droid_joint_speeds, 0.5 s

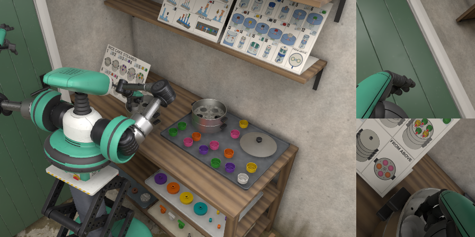R joints 118 8 -112 97 68 -71 98, 509 79 915, 0 0 -100, 100 -4 0, 37, tips 15 11 125, 15 82 126, 6 43 71, -10 41 61, -22 39 56. L joints 127 108 -17 125 82 -107 36, 149 472 1382, 72 30 -62, -44 -49 -75, 96, tips 15 12 123, 21 -106 124, 4 -106 125, -13 -107 122, -28 -104 102. Torso joints 217. Base. Camera -699 -896 2052, 68 38 -63, 49 -87 0

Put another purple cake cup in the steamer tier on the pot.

[0.20, 0.28, 0.11, 0.15, 0.18, 0.03, -0.39, 0.57, 0.001, -0.006, 0.000, 0.000, 0.006, 0.000, 0.000, 0.001, 0.002, 0.000, -0.001, 0.005, 0.001, 0.000, 0.006, -0.03, -0.02, 0.04, -0.01, -0.01, -0.02, 0.00, 0.00, 0.000, 0.000, 0.000, 0.000, 0.000, 0.000, 0.000, 0.000, 0.000, 0.000, 0.000, 0.000, 0.000, 0.000, 0.000, -0.003, 0.000, 0.000, 0.000]
